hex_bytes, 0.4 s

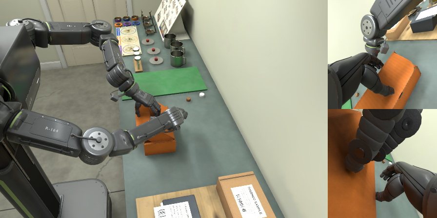R 39 815 766, 2 98 18, 30 -17 94, 43, tips 11 12 104, 17 67 105, 3 68 105, -11 68 102, -23 70 92. L -78 737 732, 7 100 -7, -96 9 26, 63, tips 12 -1 104, 17 -77 105, 3 -77 105, -11 -77 102, -23 -78 91. Base. Camera 889, -1 69 72, 100 2 0

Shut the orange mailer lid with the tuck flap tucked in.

8077F87FE8008008007328157FA80980080080080080080080080080080080080079B77F91A8238038113A6800800800800800800800800800800800800800800800800800800
